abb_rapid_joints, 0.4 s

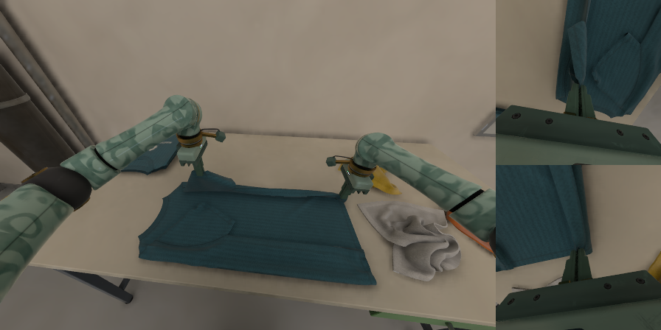R joints 77 38 -69 73 106 -110 -23, 592 -283 877, 3 0 -100, 100 0 3, 2. L joints 79 35 -60 88 119 -133 5, 559 221 963, 4 0 -100, -100 -1 -4, 3. Torso joints 295. Base. Head 7 40. Camera 168 10 1340, 76 9 -64, 12 -99 0
T_ROB_R: MoveAbsJ [77.1,37.8,-68.6,72.9,106.1,-109.9,-23.1], vmax, fine, tool0;
T_ROB_R: g_MoveTo 2.4;
T_ROB_L: MoveAbsJ [79.1,35.0,-59.6,87.7,119.5,-133.1,4.6], vmax, fine, tool0;
T_ROB_L: g_MoveTo 2.5;
Set_torso [294.7];
Set_base [0.0,0.0,0.0];
Set_head [7.0,40.0];

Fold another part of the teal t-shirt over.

T_ROB_R: MoveAbsJ [74.5,42.2,-67.9,81.8,102.2,-105.8,-21.4], vmax, fine, tool0;
T_ROB_R: g_MoveTo 0.0;
T_ROB_L: MoveAbsJ [74.1,41.7,-59.7,102.9,115.5,-128.7,9.5], vmax, fine, tool0;
T_ROB_L: g_MoveTo 0.0;
Set_base [-0.1,0.0,0.0];
Set_head [7.1,40.0];
